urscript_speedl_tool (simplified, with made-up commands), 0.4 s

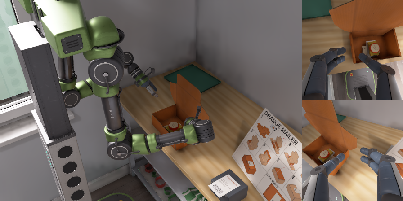R 169 1081 1239, 34 56 75, 92 -2 -40, 37, tips 0 -28 146, 12 27 147, -12 27 147. L -44 1098 1515, 52 85 12, 29 -4 -96, 31, tips 0 24 143, 12 -24 145, -12 -25 145. Base. Camera 1296, -4 60 80, 100 6 0

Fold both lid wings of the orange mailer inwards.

right: speedl(in_tool([-0.045, 0.071, 0.076, 0.11, 0.16, -0.10]), a=5)
right: rq_move(179)
right: set_thumb([0.000, 0.000, 0.000])
right: set_index([0.000, 0.000, 0.000])
right: set_middle([0.000, 0.000, 0.000])
left: speedl(in_tool([0.054, -0.191, 0.104, -0.52, 0.76, 0.63]), a=5)
left: rq_move(179)
left: set_thumb([0.000, -0.001, -0.001])
left: set_index([0.000, 0.000, -0.001])
left: set_middle([0.000, 0.001, -0.001])
set_base([0.000, 0.000, 0.000])
